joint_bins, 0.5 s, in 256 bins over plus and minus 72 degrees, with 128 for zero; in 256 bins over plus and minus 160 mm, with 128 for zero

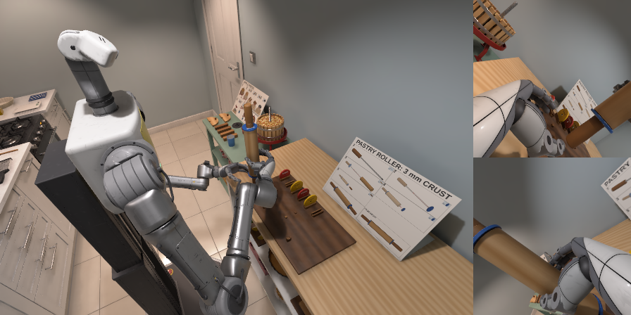R joints 11 33 -39 123 57 -21 66, 504 14 1120, -16 98 -6, 99 16 -1, 48, tips 13 17 134, 26 81 135, 7 81 135, -11 46 60. L joints -14 12 -22 86 -33 28 126, 484 104 933, 31 -95 0, -95 -31 -2, 59, tips 12 -13 134, 25 -88 136, 7 -89 135, -11 -89 132. Torso joints 907. Base. Camera 165 -694 1752, 27 73 -63, 90 -42 -10

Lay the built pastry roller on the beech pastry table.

128 156 140 140 132 115 135 81 128 128 128 128 128 128 128 128 128 128 128 128 122 141 131 144 127 125 141 146 128 128 128 128 128 128 128 128 128 128 128 128 128 128 128 128
